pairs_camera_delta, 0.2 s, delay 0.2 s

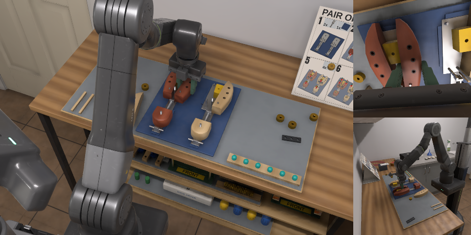R 33 -100 1288, -1 63 78, 88 36 -29, 37. Base. Camera 993, 0 -63 -78

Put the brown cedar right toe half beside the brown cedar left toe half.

position x=+0 y=+0 z=+1 rotation rx=-0.1 ry=-0.1 rz=+0.1 grip=+10
